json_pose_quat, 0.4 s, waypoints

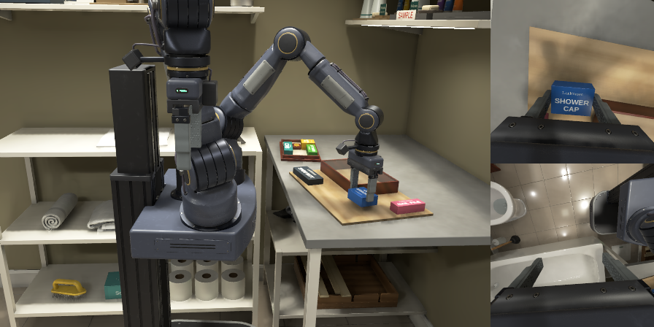R 68 -484 328, 0 0 -100, 0 100 0, 110. L 492 34 51, 0 -1 -100, -36 93 -1, 73. Base. Camera 177 -1148 531, -3 95 -32, 100 3 1
{"right": {"position": [0.068, -0.484, 0.328], "rotation": [0.001, 0.000, -1.000, -0.001], "gripper": 0.110}, "left": {"position": [0.492, 0.034, 0.051], "rotation": [0.002, 0.184, -0.983, 0.004], "gripper": 0.073}, "base": [0.000, 0.000, 0.000]}

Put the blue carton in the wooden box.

{"right": {"position": [0.067, -0.484, 0.328], "rotation": [0.000, 0.000, -1.000, 0.000]}, "left": {"position": [0.477, 0.086, 0.100], "rotation": [0.002, 0.164, -0.986, 0.003], "gripper": 0.071}}
